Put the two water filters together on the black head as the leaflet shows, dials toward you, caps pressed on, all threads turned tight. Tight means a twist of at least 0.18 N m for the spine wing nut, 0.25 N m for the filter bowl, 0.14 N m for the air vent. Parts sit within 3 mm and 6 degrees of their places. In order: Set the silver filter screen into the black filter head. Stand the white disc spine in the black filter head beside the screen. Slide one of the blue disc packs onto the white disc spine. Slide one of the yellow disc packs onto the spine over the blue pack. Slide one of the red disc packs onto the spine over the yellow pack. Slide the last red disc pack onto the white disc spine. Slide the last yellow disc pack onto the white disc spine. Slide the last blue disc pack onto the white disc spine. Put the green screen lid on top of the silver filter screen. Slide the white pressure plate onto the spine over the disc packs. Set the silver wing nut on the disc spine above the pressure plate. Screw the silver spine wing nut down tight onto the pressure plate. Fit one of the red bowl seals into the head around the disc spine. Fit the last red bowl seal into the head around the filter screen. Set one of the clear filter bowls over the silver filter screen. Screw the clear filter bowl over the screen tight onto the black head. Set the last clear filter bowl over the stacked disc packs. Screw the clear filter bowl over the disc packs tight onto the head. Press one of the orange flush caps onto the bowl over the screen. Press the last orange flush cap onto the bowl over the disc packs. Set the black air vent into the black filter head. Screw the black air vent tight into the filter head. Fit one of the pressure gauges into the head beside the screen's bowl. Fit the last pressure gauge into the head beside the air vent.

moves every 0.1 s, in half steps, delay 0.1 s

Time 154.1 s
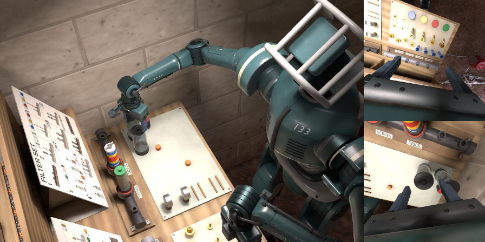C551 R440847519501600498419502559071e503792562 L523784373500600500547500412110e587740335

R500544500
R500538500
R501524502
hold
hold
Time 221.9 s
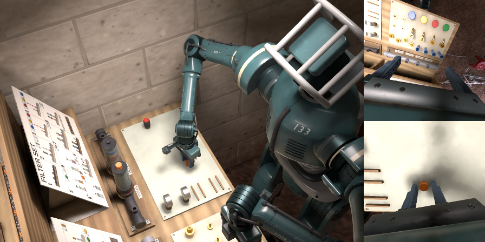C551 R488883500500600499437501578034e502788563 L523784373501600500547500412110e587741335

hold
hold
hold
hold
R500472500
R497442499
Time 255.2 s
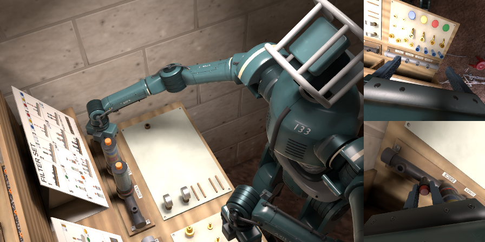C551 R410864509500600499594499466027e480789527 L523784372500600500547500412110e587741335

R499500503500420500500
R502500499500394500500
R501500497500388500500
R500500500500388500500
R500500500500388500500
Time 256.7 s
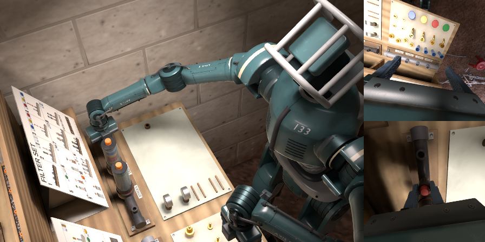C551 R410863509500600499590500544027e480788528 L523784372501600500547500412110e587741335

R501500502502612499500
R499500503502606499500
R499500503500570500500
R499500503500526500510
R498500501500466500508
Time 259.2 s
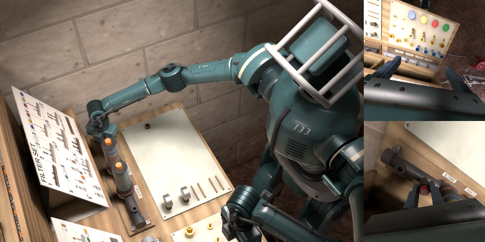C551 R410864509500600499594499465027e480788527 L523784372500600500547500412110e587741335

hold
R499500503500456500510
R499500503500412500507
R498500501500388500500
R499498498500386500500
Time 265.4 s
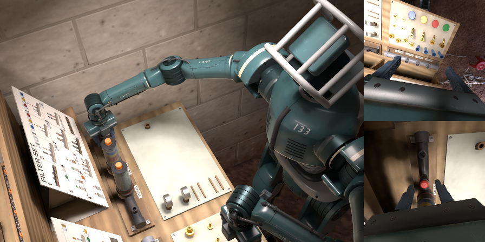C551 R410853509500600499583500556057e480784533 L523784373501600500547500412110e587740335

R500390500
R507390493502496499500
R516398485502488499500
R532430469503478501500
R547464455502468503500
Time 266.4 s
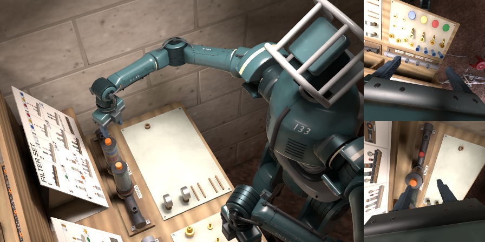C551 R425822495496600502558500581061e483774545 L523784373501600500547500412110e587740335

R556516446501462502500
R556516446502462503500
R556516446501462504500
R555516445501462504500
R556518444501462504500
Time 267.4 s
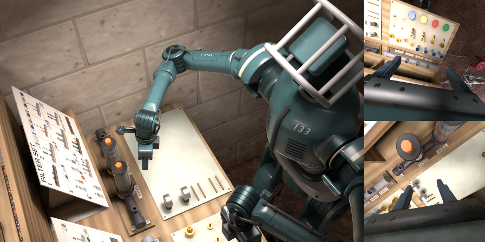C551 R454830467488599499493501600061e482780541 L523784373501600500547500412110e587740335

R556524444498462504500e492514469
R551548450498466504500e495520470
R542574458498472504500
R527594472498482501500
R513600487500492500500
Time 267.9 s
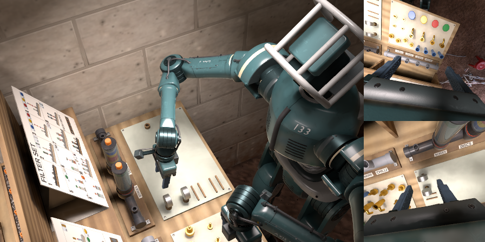C551 R467841454485599493463501593061e481786534 L523784372501600500547500412110e587741335

R503586498500498500500
R502560499
R500532500
hold
hold
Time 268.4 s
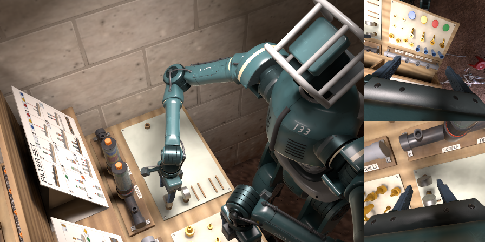C551 R469859452485599492460501591061e483794531 L523784373500600500547500412110e587741335

hold
R498518501
R500538500500498500500
R500548500
R500546500
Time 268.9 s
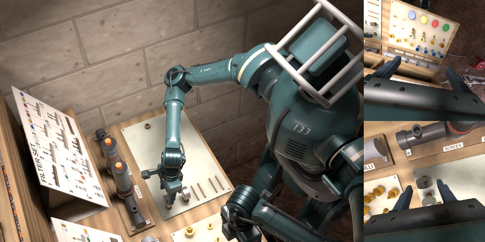C551 R469865452485599492459501591061e484795531 L523784373501600500547500412110e587741335

R500542500
R500536500
R500520500
hold
hold
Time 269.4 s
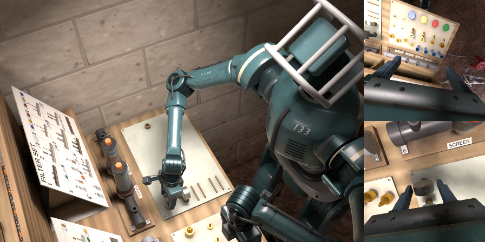C551 R469873452485599492459501591061e485799529 L523784373501600500547500412110e587741335

R500500500500500500460
R500500500500500500460
R500500500500500500460
R500500500500500500460
R500500500500500500490
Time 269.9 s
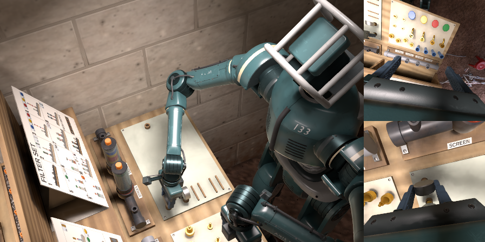C551 R469873452485599492459501591047e485799529 L523784373501600500547500412110e587741335

R500500500500500500490
R500500500500500500490
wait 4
R500472500
R494442499
R470426491
R442428481
R420434474e475464469
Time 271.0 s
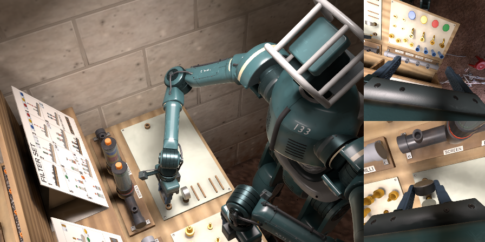C551 R465862451485599492459501591047e484795530 L523784373500600500547500412110e587741335

R410440469
R407444468
R411450470
R436480480
R463512488
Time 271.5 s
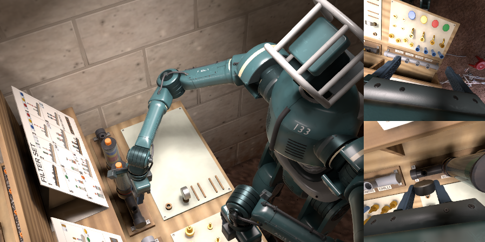C551 R443847443485599492459501591047e478788520 L523784373501600500547500412110e587741335

R485520496
R494510499
hold
hold
R501514502
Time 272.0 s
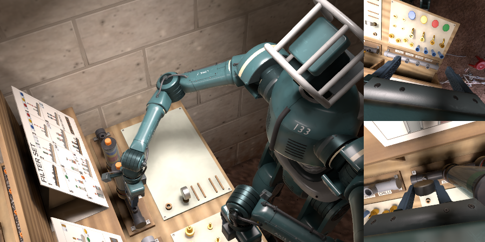C551 R439850442485599492459501591047e478788516 L523784373501600500547500412110e587741335

R501526502501500497500
R502530499
R500524500
R500520500
R500520500
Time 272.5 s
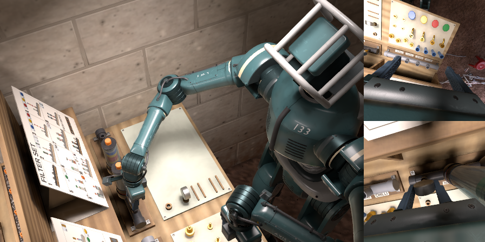C551 R440856442486599492459501591047e478790515 L523784372501600500547500412110e587741335

R500524500
R500524500
R500530500
R501538502
R499538503
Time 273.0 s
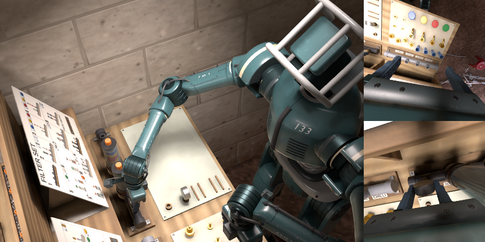C551 R440859442485599493459501591047e479792514 L524784373500600500547500412110e587740335

hold
hold
R499522503
R499506503
R499498503
R499492503
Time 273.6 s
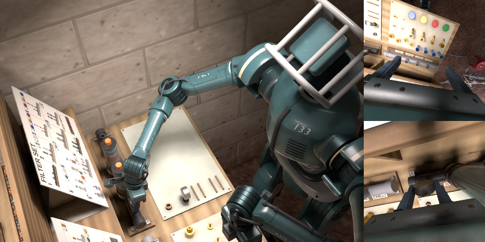C551 R440859442485599492459501591047e479792514 L523785372501600500547500412110e587741335

hold
hold
R499492503501500497513
hold
hold
R500496500
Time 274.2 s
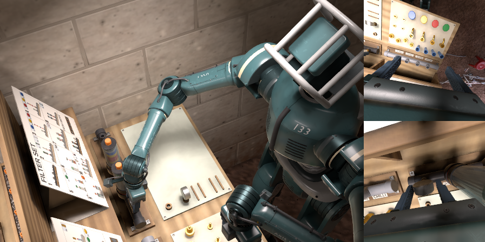C551 R440858442485599493459501591059e479791515 L523784373500600500547500412110e587741335

hold
hold
hold
R503474501
R512452504
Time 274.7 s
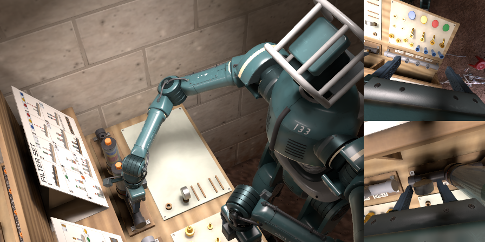C551 R440857442486599493459501591060e479791514 L523784373501600500547500412110e587741335

R542454516
R574480528500500500500
R593504535
R599520538
R599528538500502500500
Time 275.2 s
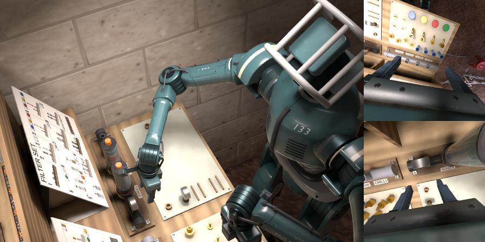C551 R455851448486599492459501591060e479789525 L523784373501600500547500412110e587741335

R598530536
R600530535
R595528535500500500500e519510536
R576522529
R554514520
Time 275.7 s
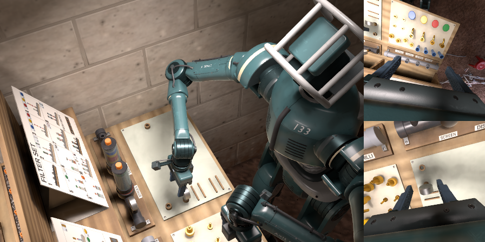C551 R480858458485599492460501591060e485793536 L523784373500600500547500412110e587741335

R528508510
hold
hold
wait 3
R499500498
hold
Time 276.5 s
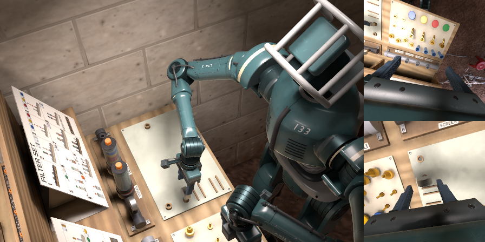C551 R485860459485599492460501591060e486794538 L523784373501600500547500412110e587740335

hold
hold
R500520500
R500540500500498500500
R501550502
R501546502
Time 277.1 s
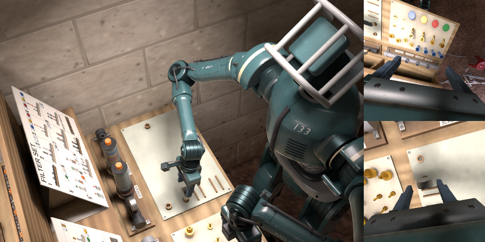C551 R485865459485599492459501591060e487795538 L523784373501600500547500412110e587740335

R500542500
R500536500
R500522500
hold
hold
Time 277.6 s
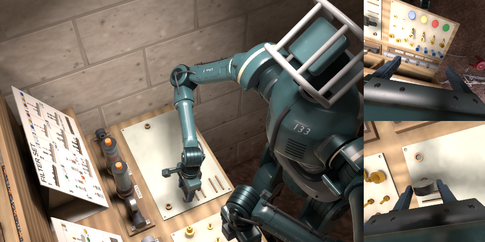C551 R485873459485599492459501591060e489799537 L523784373501600500547500412110e587740335

R500498500500500500460
R500498500500500500460
R500500500500500500460
R500500500500500500460
R500500500500500500490
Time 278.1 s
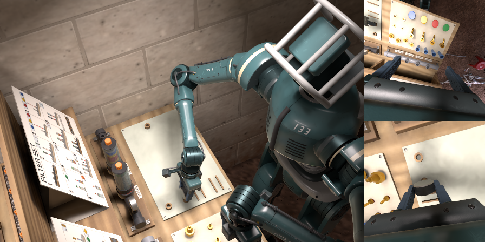C551 R485873459485599492459501591047e489799537 L523784373501600500547500412110e587740335

R500500500500500500490
R500500500500500500490
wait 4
R500472500
R493448504
R466442525
R439456550
R422464563e504444557
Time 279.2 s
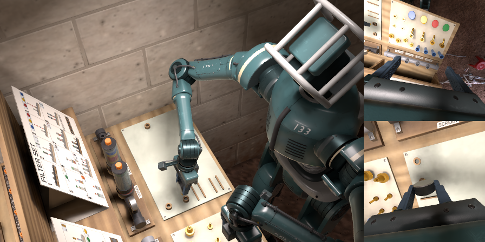C551 R481864463485599492459501591047e488795540 L523784372500600500547500412110e587740335

R419468566
R416470565
R418472564
R416470565
R417470567
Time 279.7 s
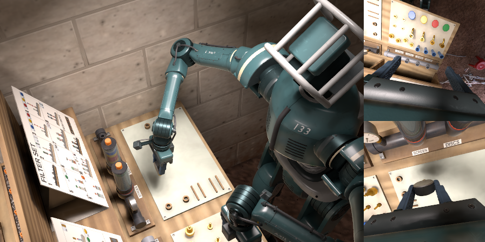C551 R459856480485599492459501591047e490783553 L523784373500600500547500412110e587740335

R419470566
R418470564
R417472567
R417470567
R419470566
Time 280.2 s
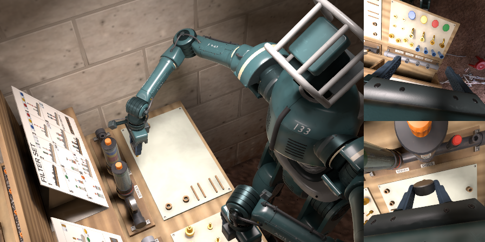C551 R437848497485599492459501591047e492777558 L523784373500600500547500412110e587740335

R418470564
R416470565
R417470567
R417472567
R419480563
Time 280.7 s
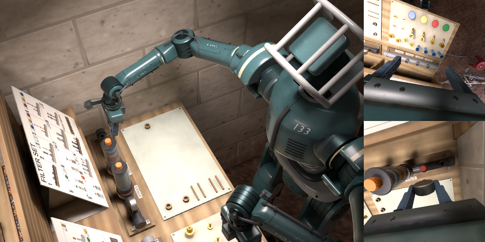C551 R416841514485599492459502591047e490775556 L523784373500600500547500412110e587740335

R428512555
R443548545
R467562526
R486554512
R498532501
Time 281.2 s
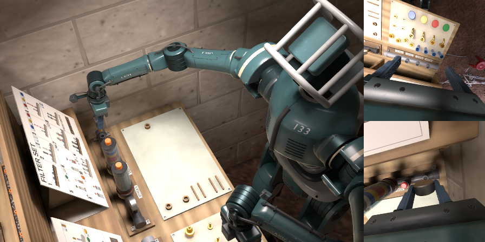C551 R402848525485599492459502591047e483779544 L523784373501600500547500412110e587740335

hold
hold
hold
R501514502
R501526502501500497500
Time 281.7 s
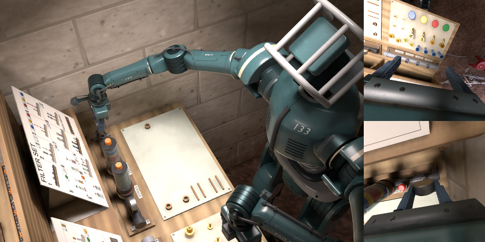C551 R402851525484598492459501591047e483781542 L523784373501600500547500412110e587740335

R500530500
R500524500
R500520500
R500520500
R500522500
